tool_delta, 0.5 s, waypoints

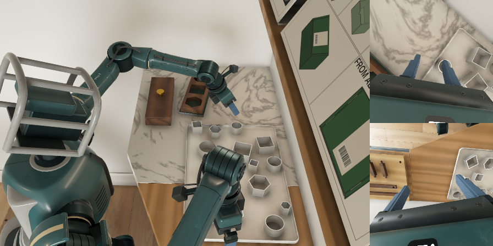R 75 739 501, 0 100 0, -27 0 96, 110. L 176 901 1145, 46 87 19, 39 -1 -92, 51. Base. Camera 986, 0 65 76, 100 0 0

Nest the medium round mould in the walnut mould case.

R500501501 L487549519495499507500 B501500500
